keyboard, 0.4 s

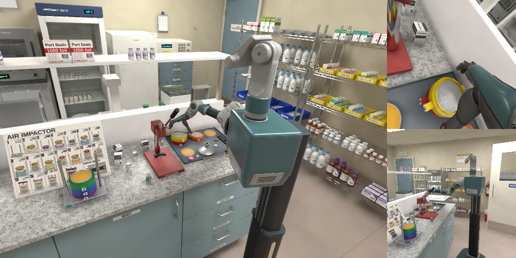R -55 694 1341, 1 100 -2, -92 2 39, 96, tips 15 -32 110, 21 125 110, 4 126 112, -13 126 108, -30 122 87. Base. Camera 789, 2 45 89, 100 -5 0

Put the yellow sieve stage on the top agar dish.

> a1 f14 w7 q1
